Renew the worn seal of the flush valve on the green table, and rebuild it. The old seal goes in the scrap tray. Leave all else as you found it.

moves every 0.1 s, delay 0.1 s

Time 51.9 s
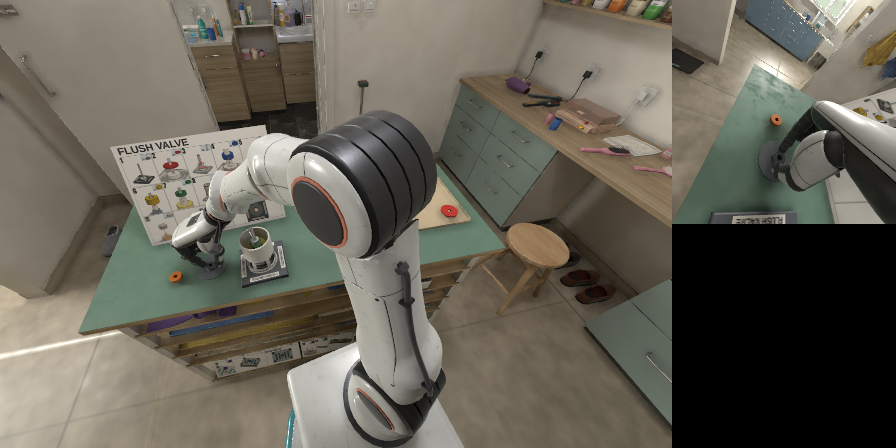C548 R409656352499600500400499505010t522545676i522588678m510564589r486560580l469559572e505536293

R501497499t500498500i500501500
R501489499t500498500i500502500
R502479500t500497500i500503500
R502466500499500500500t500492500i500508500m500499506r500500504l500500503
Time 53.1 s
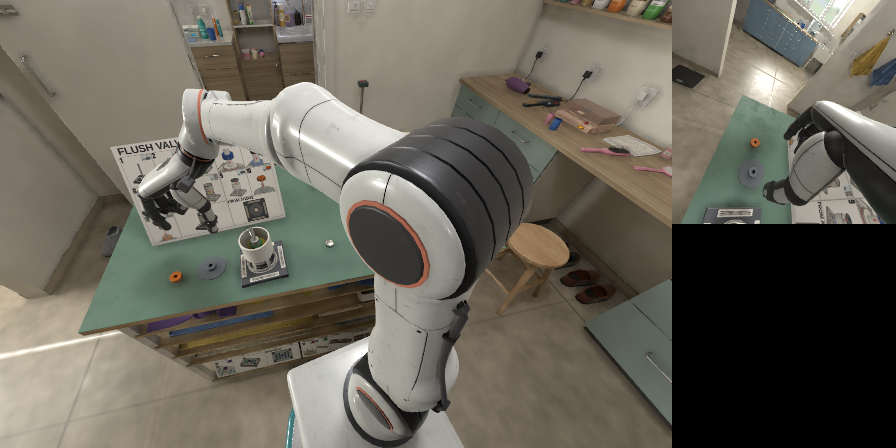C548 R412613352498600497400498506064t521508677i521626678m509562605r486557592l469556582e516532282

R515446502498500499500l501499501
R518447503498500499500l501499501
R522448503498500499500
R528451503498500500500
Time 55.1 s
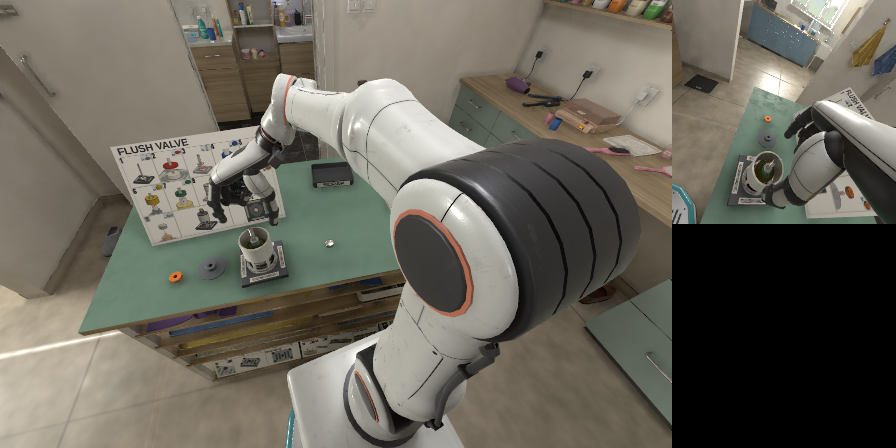C548 R446614356498599486400499506069t521505677i521628678m509562605r486557594l470555584e523531276

hold
hold
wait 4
R501516500t500505500i500497500
R501534500
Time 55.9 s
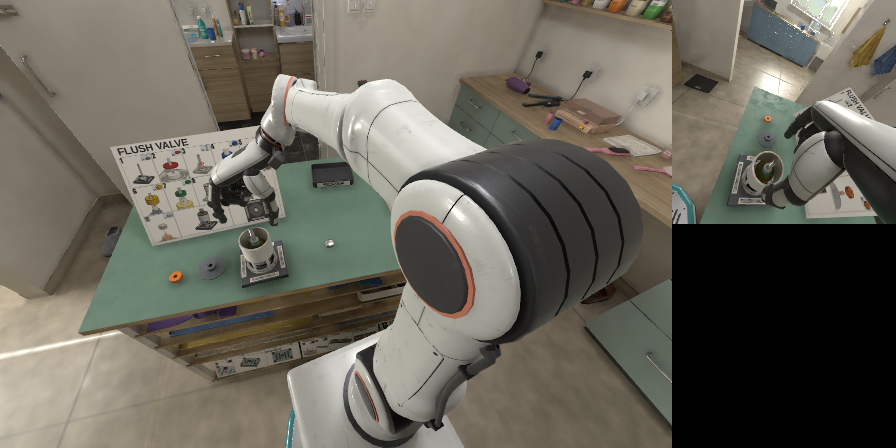C548 R446614356498599487400498506069t521505677i521628678m509562605r486557594l470555584e523531276

R501540499i500497500
R501534499t500504500i500497500
R501525499t500504500i500497500
R501516500t500504500i500497500
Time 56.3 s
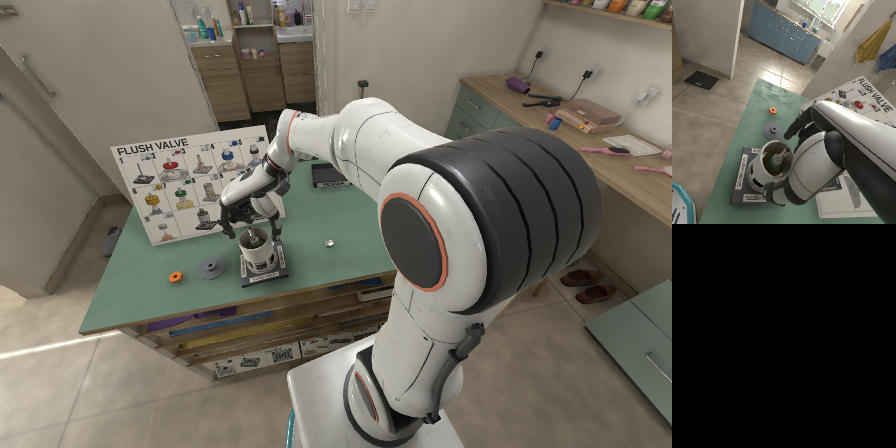C548 R446630356498599486400499505061t522511677i521624678m509562605r486557594l470555584e522531280

R501507500t500504500i500497500
Rt500504500i500497500
Rt500504500i500497500
Rt500504500i500496500
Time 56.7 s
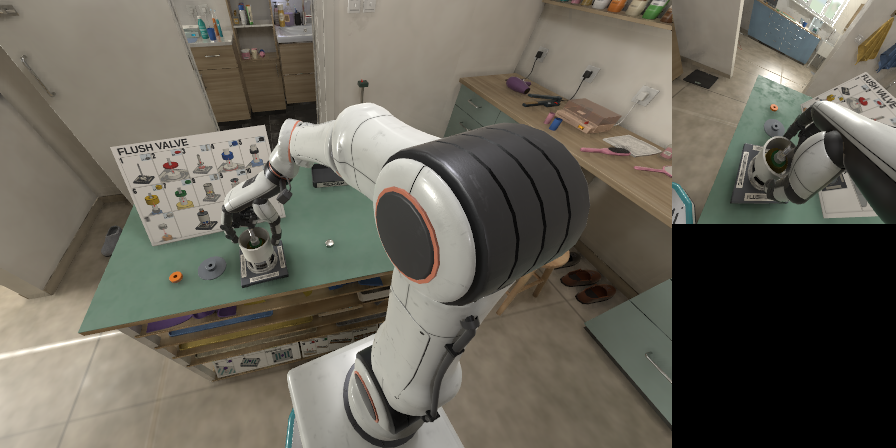C548 R446633356498599486400499506054t522515677i521621678m509562605r486557594l470555584e521531281

Rt500504500
Rt500504500i500496500
Ri500496500
Rt500499500i500500499
Rt500505500i500495500m500500498r500500498l500500499
Rt501512499i501489499m500499495r500500496l500500496
R501498499t501515498i501485499r500500496l501501496
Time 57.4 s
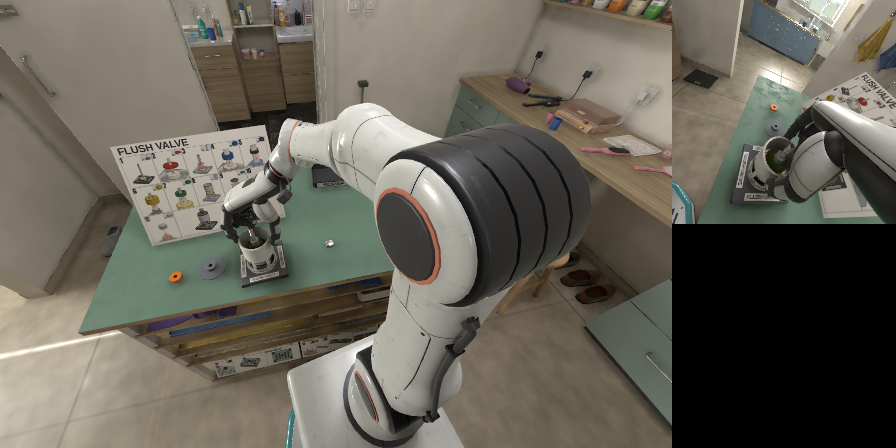C548 R446633356498599487400499506049t522518677i521617678m509562605r486557594l470555584e521531281

R501491499m500500495r500500496l501501496
R501481499t500516498i501484499m500500495r500500496l501501496
R501470500r500500496
R501461500m500500496r500501496l500501497
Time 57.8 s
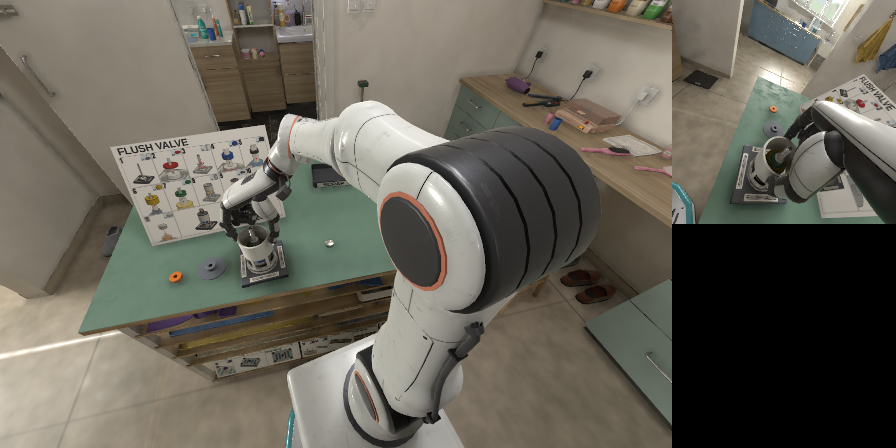C548 R446629356498599487400499506046t522520676i521616678m509561598r486557588l470556579e522531279

R500456500m500500496r499501496l500501497
R500454499499500500500
R501454499m500501496r499501496l500501497
R501454500
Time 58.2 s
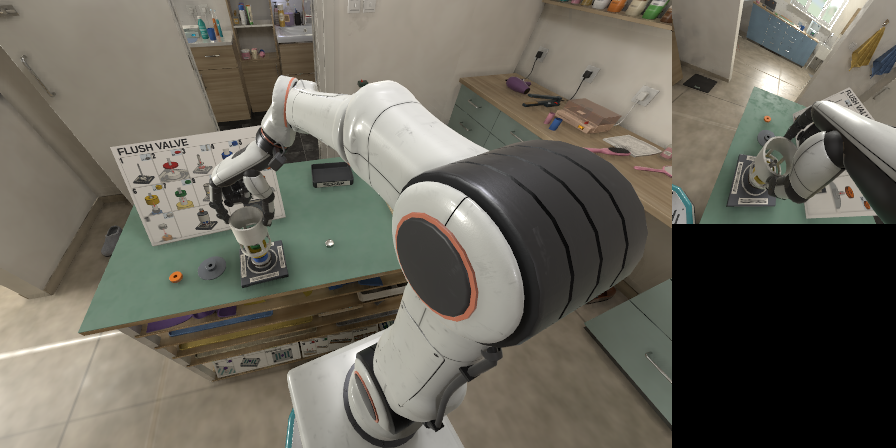C548 R446611356497599487400498506046t521520676i521615678m509561593r486558583l470558575e524531275

R501454500
R503458502m500502498r500502498l500501499
R515476514
R527498528
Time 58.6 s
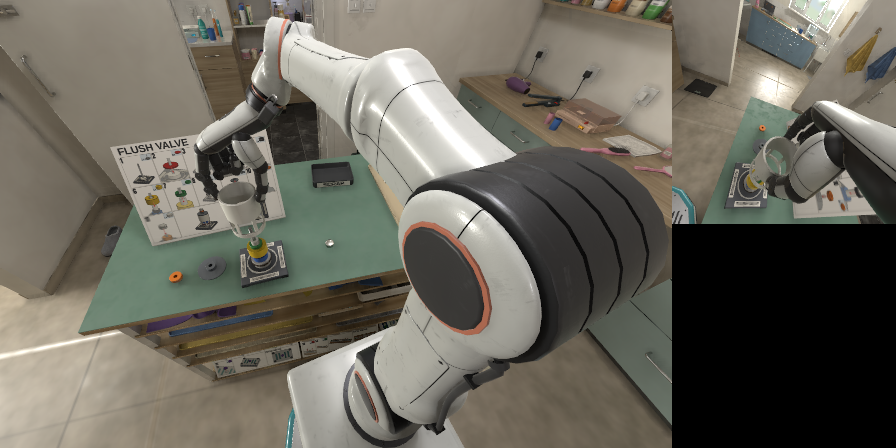C548 R446592356497599487400498506047t521520676i521615678m509563590r486559581l469559573e524531274

R534513535
R534519536
R533521535
R533523534
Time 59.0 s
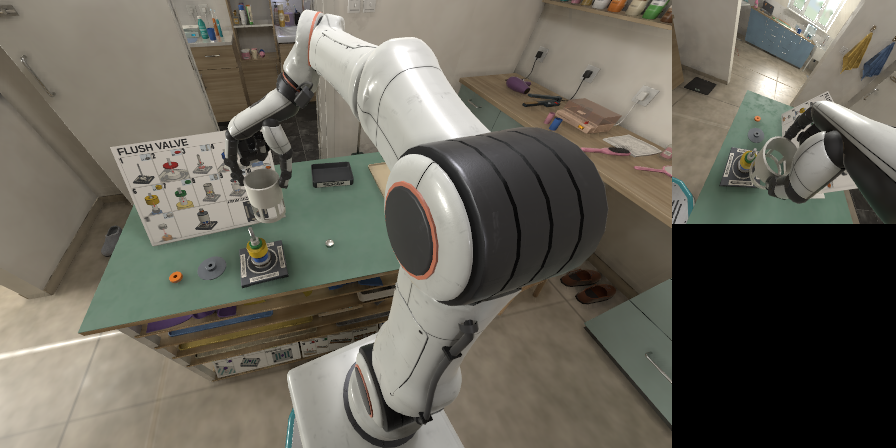C548 R459595369497599486400498506048t521520676i521615678m509564589r486560580l469559572e522532282

R532525532
R531528531
R528533528
R525537524
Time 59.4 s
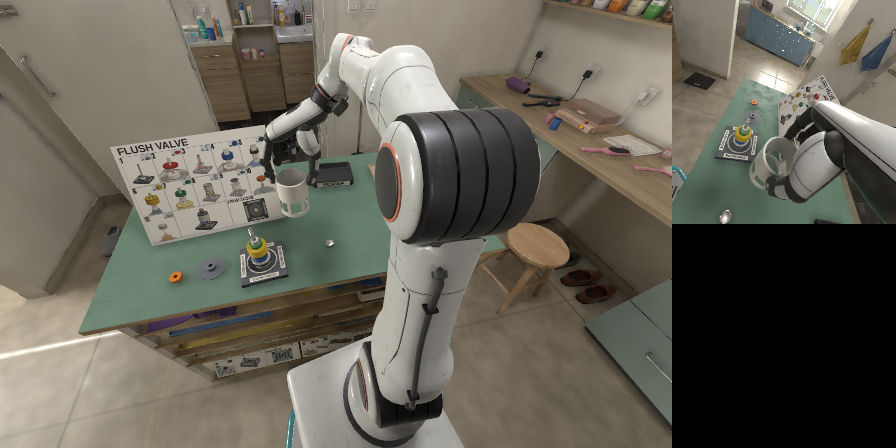C548 R473606384497599485400498506048t521520676i521615678m509564589r486560580l469559572e522534294

R520542520
R515544515
R509541509
R505534503
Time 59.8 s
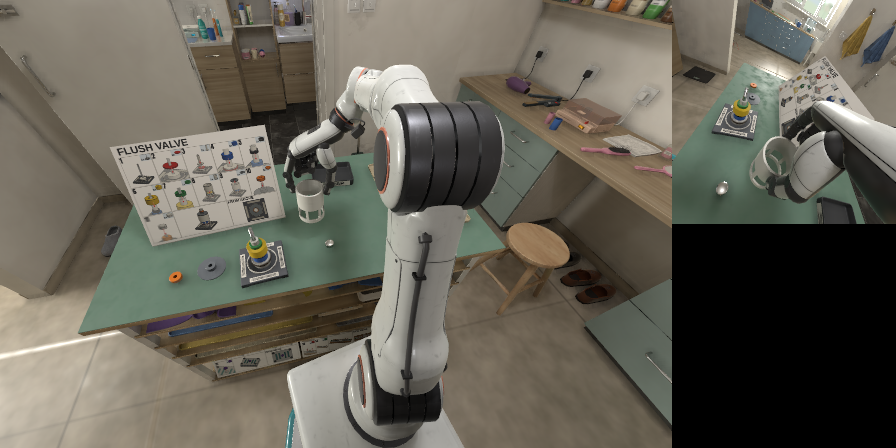C548 R482624393497599485400498506048t521520676i521615678m509564589r486560580l469559572e522537305

R502525500
R500516499
R500509499
R500503499
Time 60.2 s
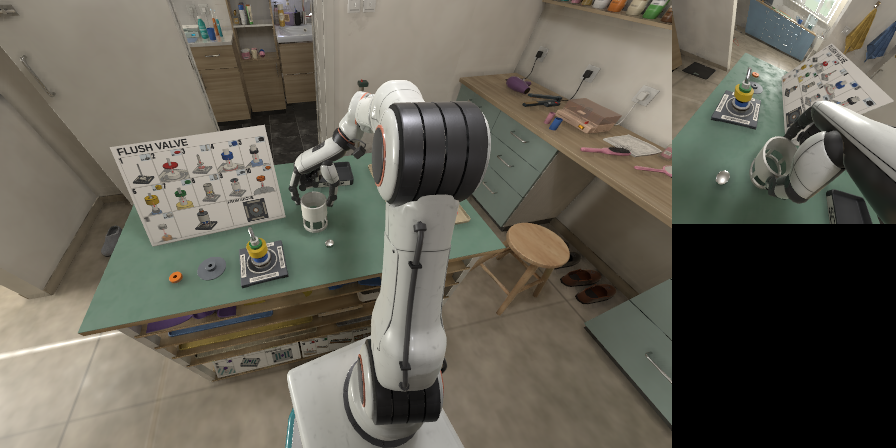C548 R483636394497599485400498506048t521520676i521615678m509564589r486560580l469559572e523539309

R501501499
hold
hold
R500499499t501508500i501492500
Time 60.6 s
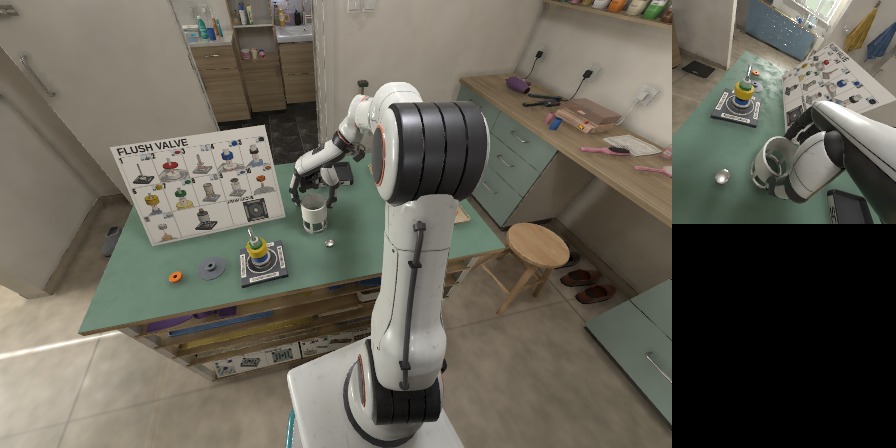C548 R483637394497599486400498506048t521520676i521616678m509564589r486560580l469559572e523539309

Rt500499500i500499500
Ri500501500
R501498499t500499500i500502500
R501494499t500499500i500502500
R500488499t500498500i500503500
R500480498t500492500i500506500m500499506r500500504l501498503
R500475496t500493500i500504500m500499508r500498505l500498504
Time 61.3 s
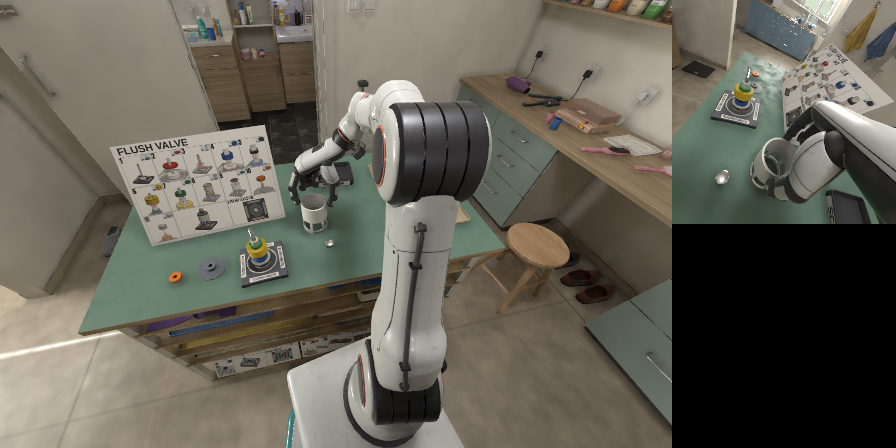C548 R483634394498599486400498506053t521517677i521619678m509564589r486560580l469559572e523538308

R497474483m500499508r500496507l501497508
R494476467i500499500m500500508r500498508l500499505
R491480458m500499508
R487484456500500501500r500501505l501500502
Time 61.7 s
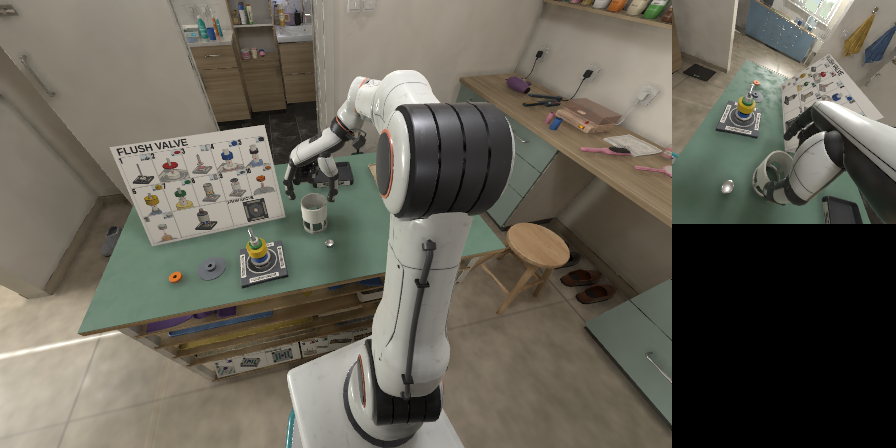C548 R481623385497599487400498506060t521511677i521622678m509563600r486557589l469556580e523534294

R482486457m500499504r500500503l501500502
R476486460r500500503l501500502
R469486465m500500501l500500502
R464487470499500501500l500500502
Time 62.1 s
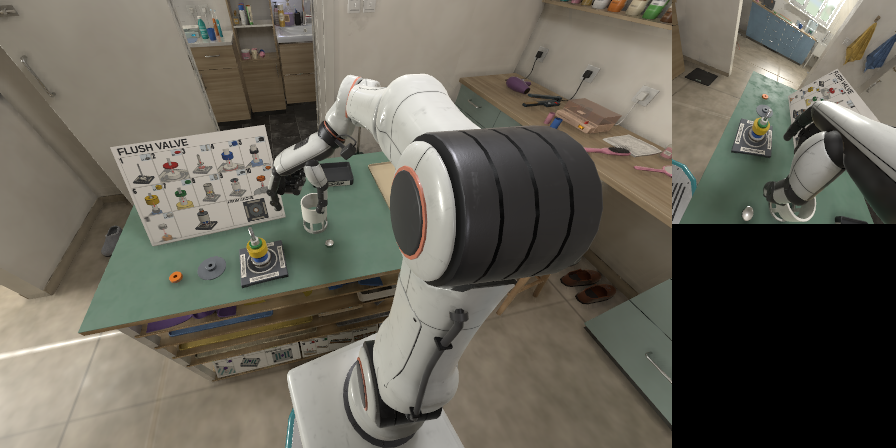C548 R473618369497599487400498506059t521511677i521622678m509561605r486557593l469556582e523531281

R459489476l500499502
R457491482499500502500l501499501
R462494488
R470497492
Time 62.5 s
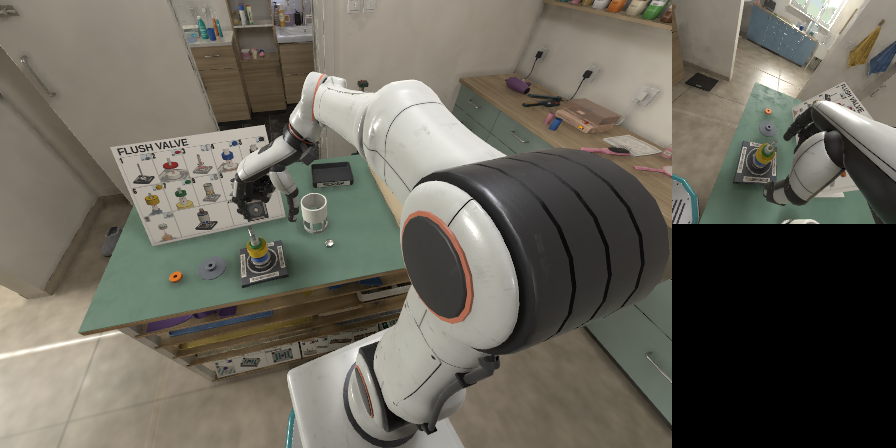C548 R456613358497599487400498506059t521511677i521622678m509562606r486557594l469556584e524531274

R481501495500500502500
R489503497
R496503499500500502500
hold
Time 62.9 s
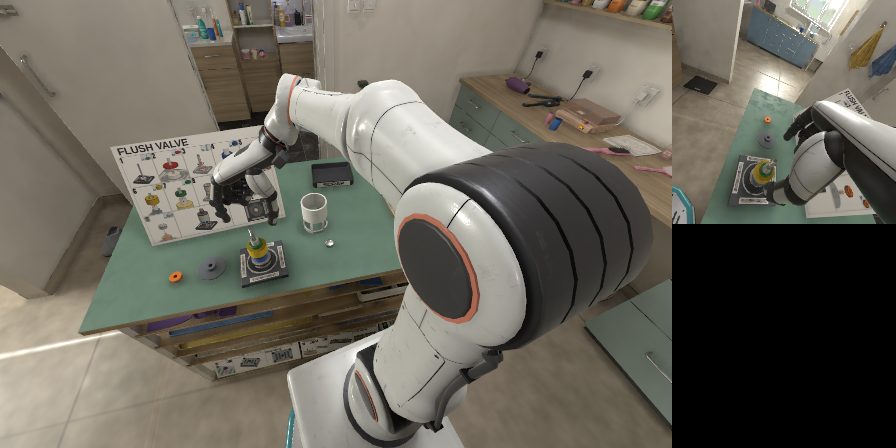C548 R446613356496599486400497506059t521511677i521622678m509562606r486557594l470555584e524531275

hold
R501499500
hold
hold
hold
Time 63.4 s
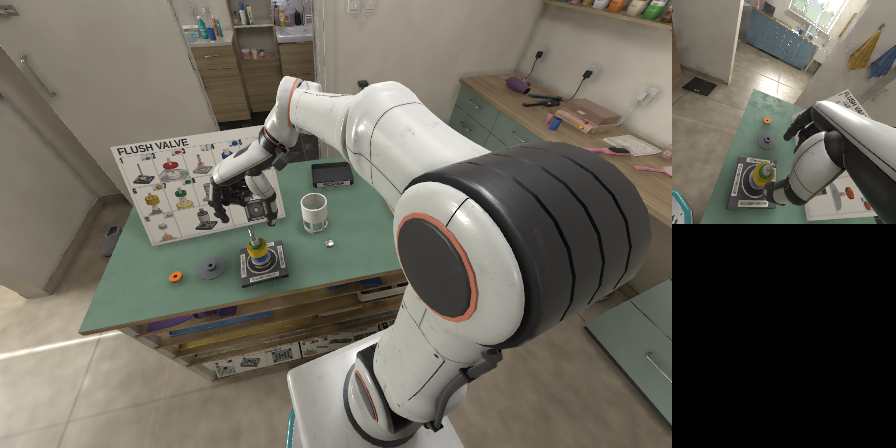C548 R446613356495599486400496506059t521511677i521622678m509562606r486557594l470555584e524531275

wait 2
R501516500t500506500i500495500
R501531500t500511500i500490500
R500536500t500512500i500489500
R501531500t500511500i500488500
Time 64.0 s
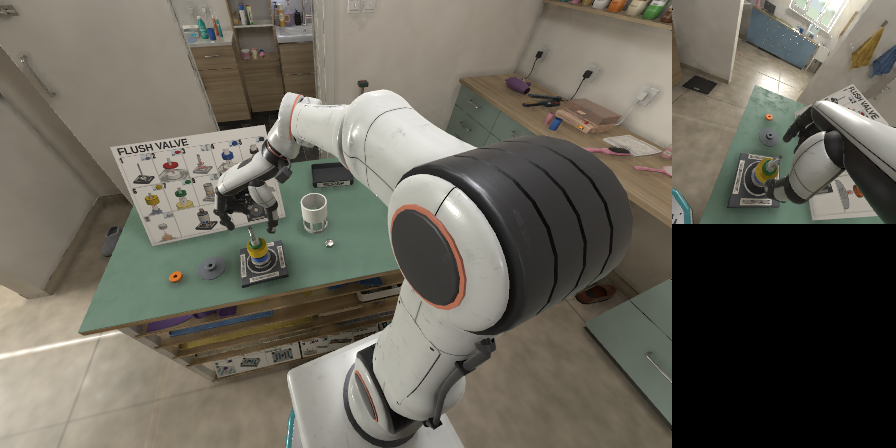C548 R446622356495599486400496506048t521518677i521615678m509562606r486557594l470555584e523531277

R501523500t500510500i500488500
R501515500t500509500i500487500
R501507500t500509500i500487500
R501501499t500510500i500487500
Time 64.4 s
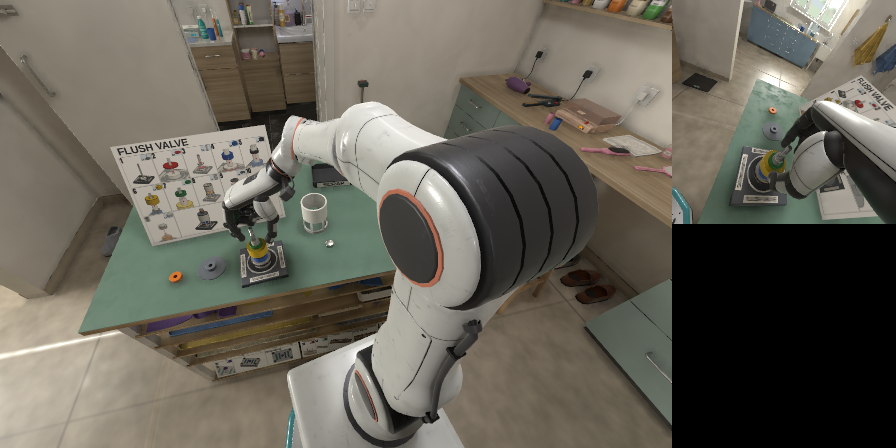C548 R446632356495599486400496506029t521530677i521600678m509561606r486557594l470555584e521531280

Rt500510500i501487500
Rt500511500i501486500
Rt500511500i501493500
Rt500511500i500498499
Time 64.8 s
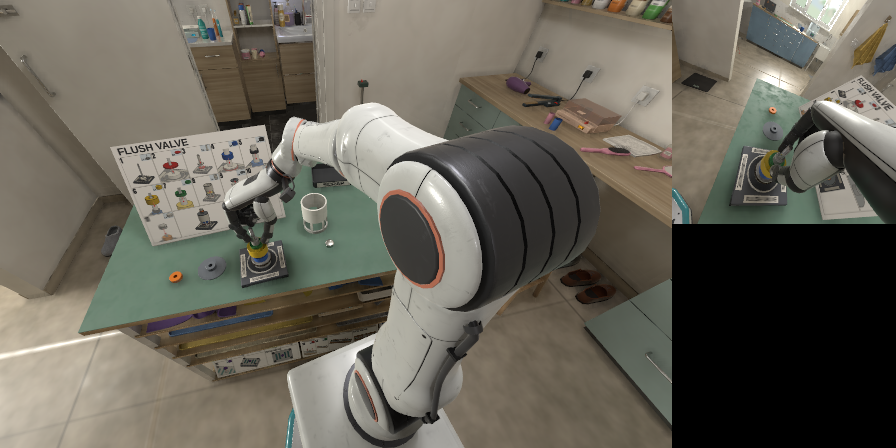C548 R446632356495599486400496506009t521543677i522586679m509562606r486557594l470555584e521531280

Rt500501500i501494499
Rt500501498i501489497m500500498r500500499l500500499
R501500500t501506497i503483496m500499495r500500496l500501497
Rt501512496i503480494l501501496
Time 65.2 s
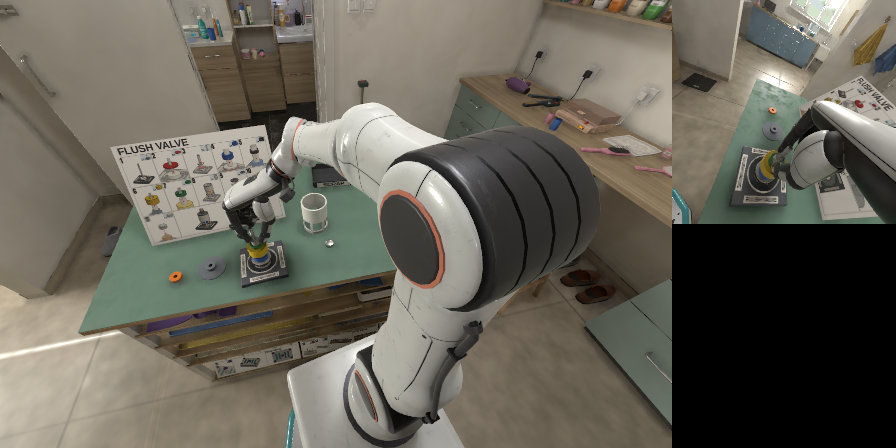C548 R446631356495599486400496506005t521546676i522584679m509562605r486557593l470555584e522531280

Ri503482494m500500495r500500496l501501496
Rm500500495r500500496l501501497
Rr500500496l501501497
Rm500500496r500501496l500501497
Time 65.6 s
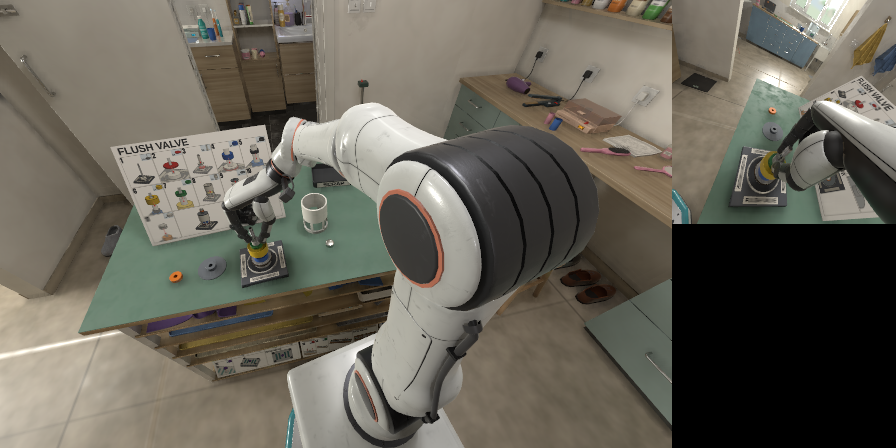C548 R446632356495599486400496506004t521547676i523583679m509561598r486557588l470557579e522531280

R503498500m500500496r500501496l500501497
R503489500
R503478500m500500496r499501496l500501497
R502464499
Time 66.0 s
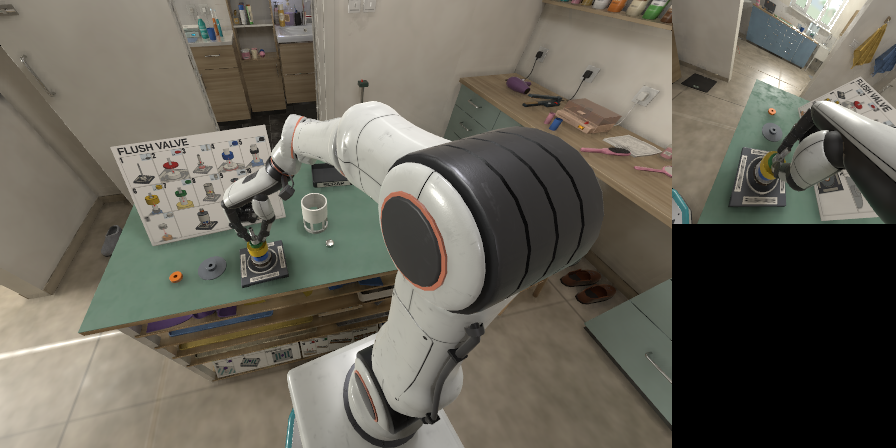C548 R446629356495599486400496506004t521547676i523583679m509562594r486558584l470558575e522531280

R502455499t502511497m500501497r499501497l500501497
R503449500
R503446500m500502498r500502498
R502446499
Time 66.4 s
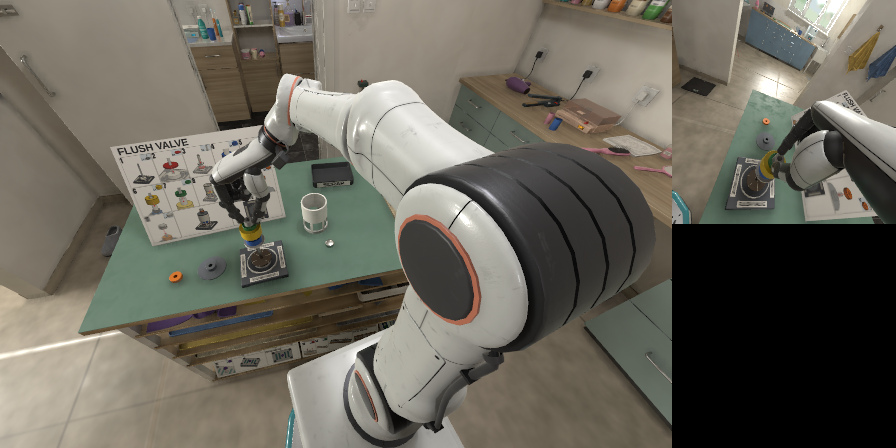C548 R446610356495599487400495506005t522546676i523582679m509563591r486559580l469559572e524531275

R503449500t501513496i502485495r500502499
R515470506
R528494513
R535516516
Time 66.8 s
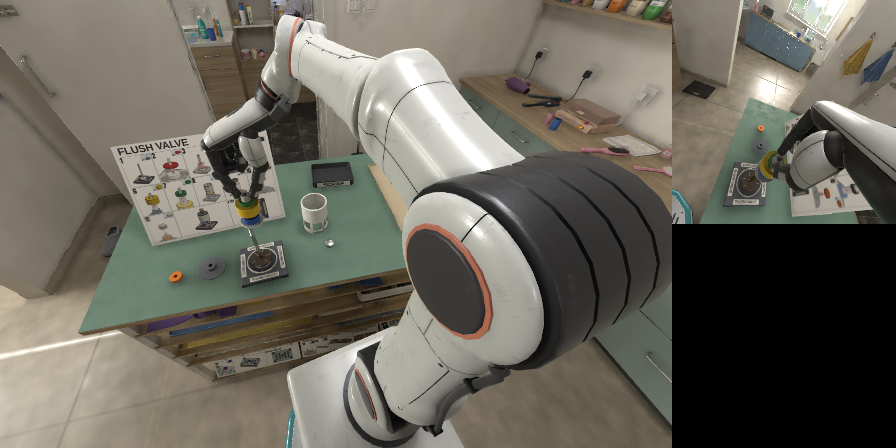C548 R451593358495599487400495506006t522545676i523581678m509564590r486560579l469559572e525531273

R535529517
R534536516
R532538515
R530540514
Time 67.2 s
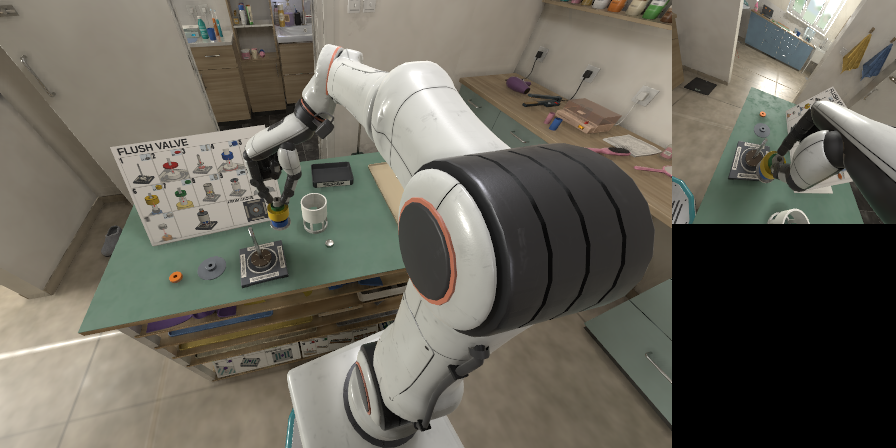C548 R465605365494599486400495506006t522545676i523581678m509564590r486560579l469559572e524531276

R528542513
R524544510
R520544508
R513540506
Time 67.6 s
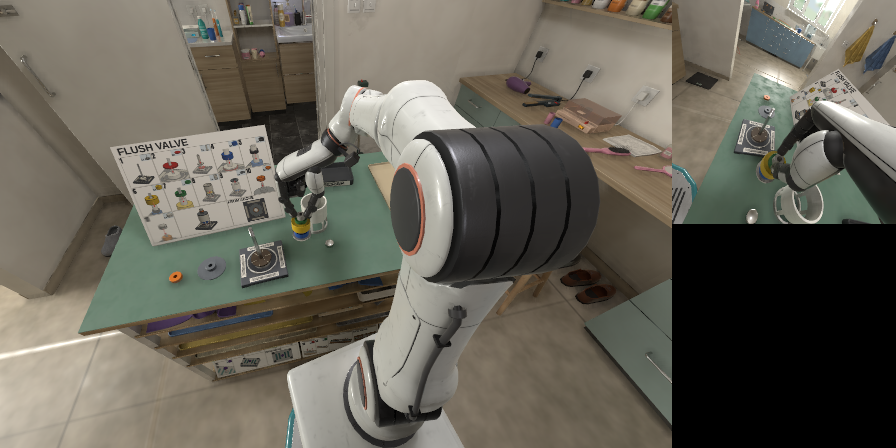C548 R476624370494599486400495506006t522545676i523581678m509564590r486560579l469559572e523532283

R507534503
R503525500
R501516499
R501508499
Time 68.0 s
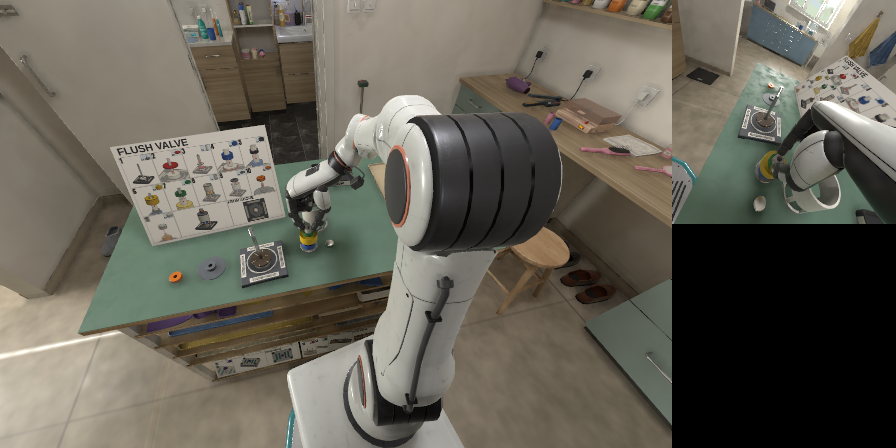C548 R479638371495599485400495506006t522545676i523581678m509564590r486560579l469559572e523533290

R501504499
R500501500
hold
hold
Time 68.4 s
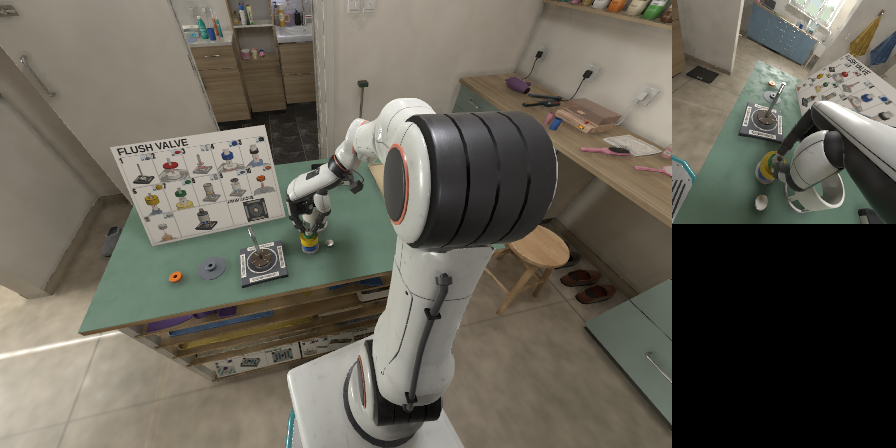C548 R479640371495599486400496506006t522545676i523581678m509564590r486560579l469559572e523533291

hold
R501499499t500507498i501493498
Rt500501500i500499500
Rt500499500i500501500
R500498499t500498500i500501500
R500496499t500498500i500502500
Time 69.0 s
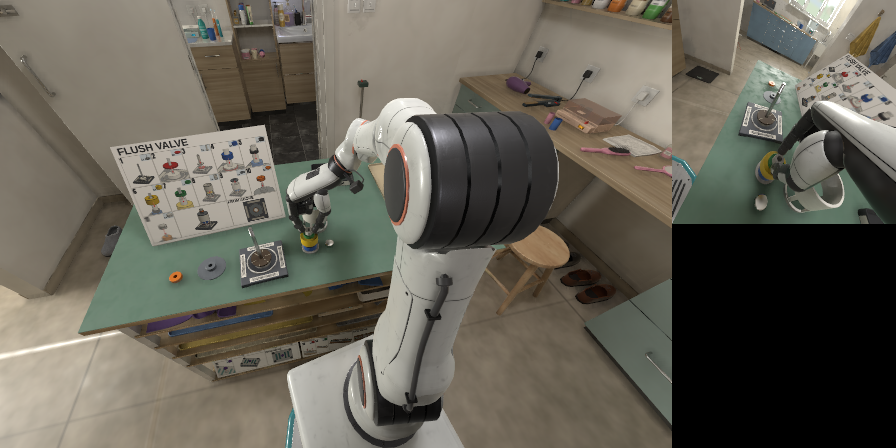C548 R479640371495599486400496506008t522544676i522583679m509564590r486560579l469559572e523533291

R500492499t500498500i499503500
R501487500t500492500i499512499m500498504r500500504l501498504
R500483499t500487500i499516499m500499505r500498505l500498505
R496476497498502500500t500483500i499519499m500498511r500497510l501497508
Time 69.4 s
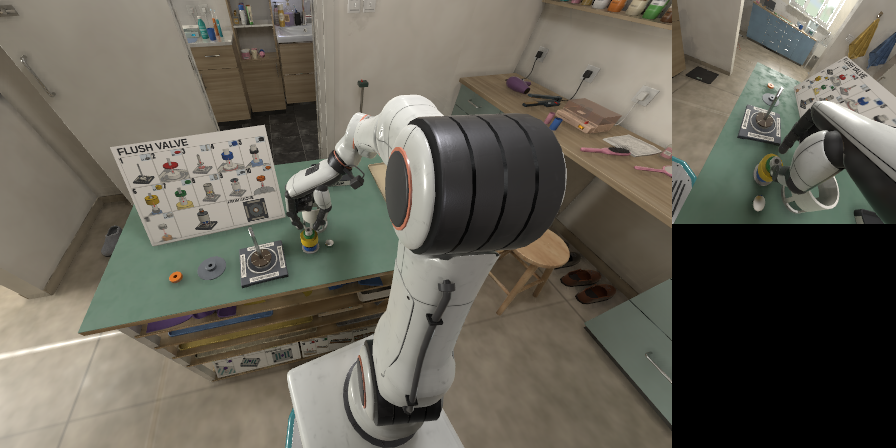C548 R479636371495599486400496506016t521538676i522590678m509563592r486560582l469558574e523532289

R489470495495503500500t500482500i500518500l501498506
R480470492494503500500t500489500m499501506r500500505l500500504
R471473488494504500500t500496500i500506500m499500505r500500503l500500502
R466476485495504500500t500501500r500500503l500500503
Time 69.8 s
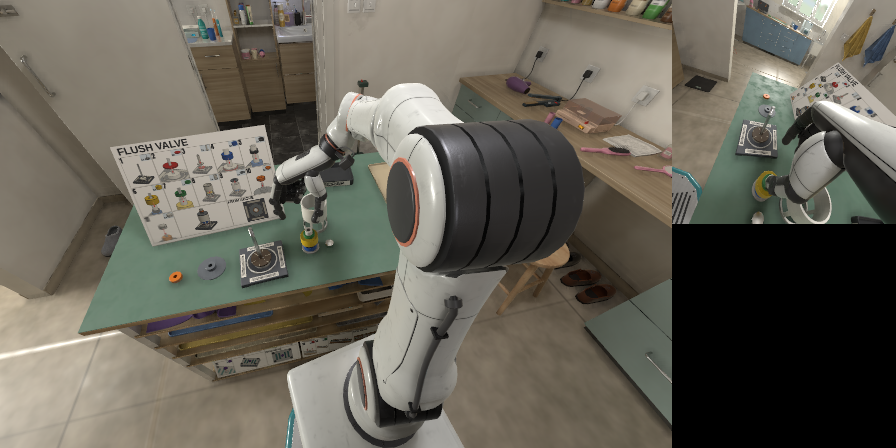C548 R470622367494598479401497511045t521520676i522611678m509562602r486558590l469556581e523532284

R465479483495503500500
R464482483494503500500m500500501r500500502l501500502
R464484484494504501500
R468488486495504501500
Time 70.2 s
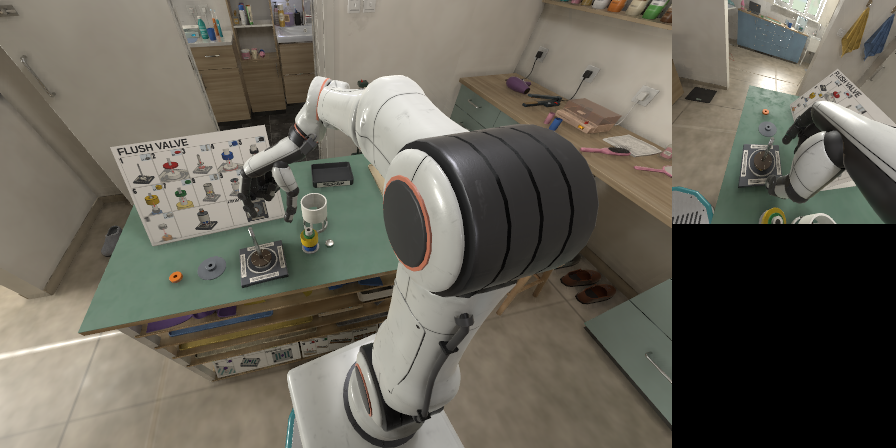C548 R456615361495596472401499516043t521521676i521611678m508561605r486558593l470556584e522531282

R476493489495504501500
R485500493494504501500
R493504497495504501500
R498503499
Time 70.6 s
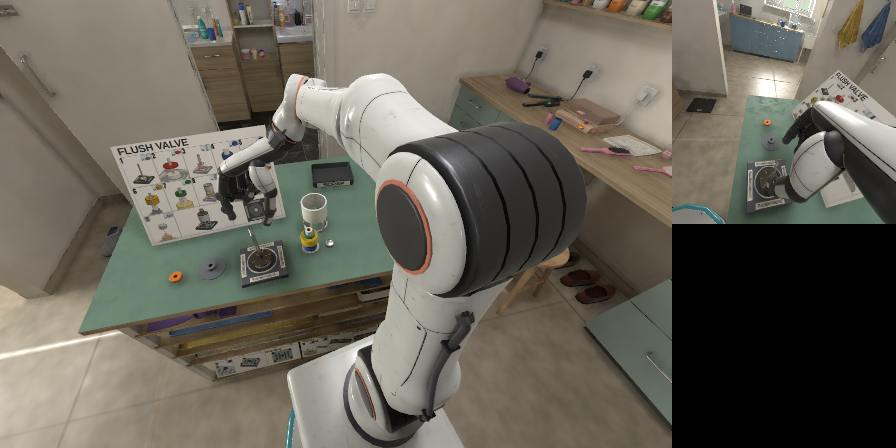C548 R447613356493593465402501522043t521521676i521611678m508562605r486558593l470556584e521532282

R500500499499501501500
hold
R501500500
hold
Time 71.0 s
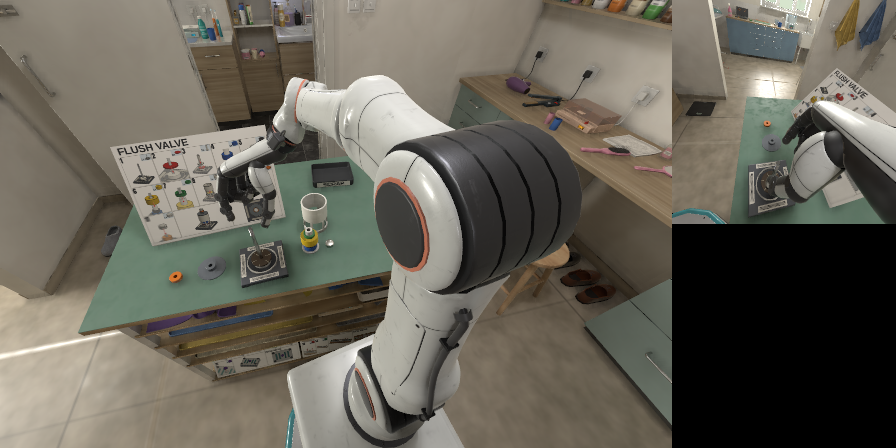C548 R446613356492593463403501523043t521521676i521611678m508562605r486558593l470556584e521532283

hold
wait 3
R501516500
R501533500
R501543500
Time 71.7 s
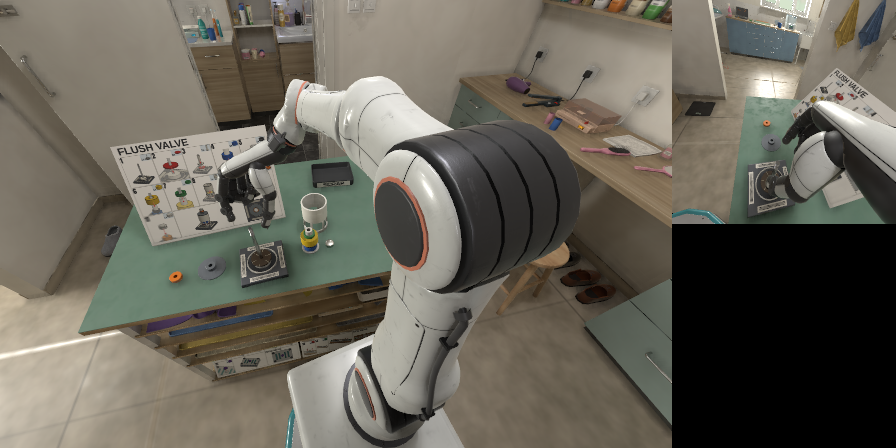C548 R446616357492593463403500523043t521521676i521611678m508562605r486558593l470556584e521532284

R501545500
R501547500
R501546500
R501541499
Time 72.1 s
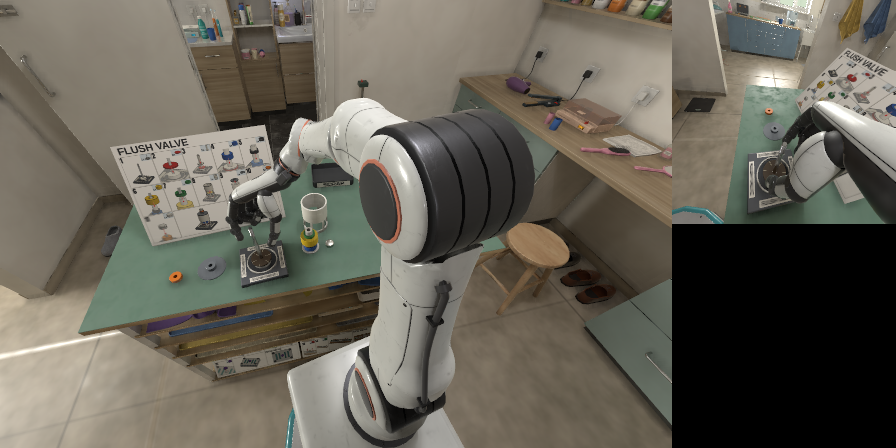C548 R446636356492592463403501523043t521521676i521611678m508562605r486558593l470556584e518533290

R501533499
R501523500
R501514500
R501507499
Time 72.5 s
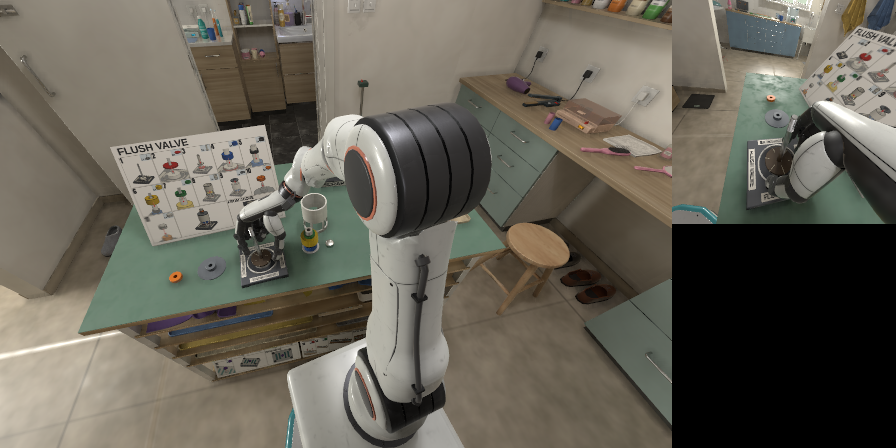C548 R446651356492592463403501523043t521521676i521611678m508562605r486558593l470556584e515535297

hold
hold
hold
Rt500506500i500495500
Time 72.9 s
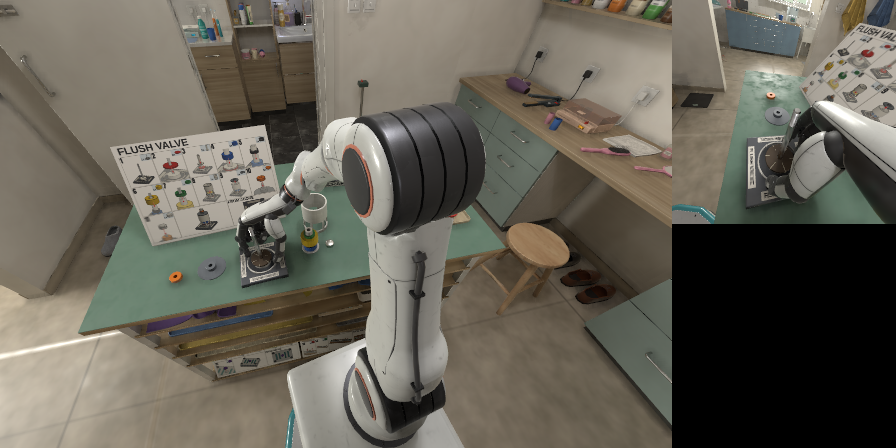C548 R446653356492593463403501523043t521521676i521611678m508562605r486558593l470556584e515535298

R501500500
hold
Rt500504500i500495500
Rt500504500
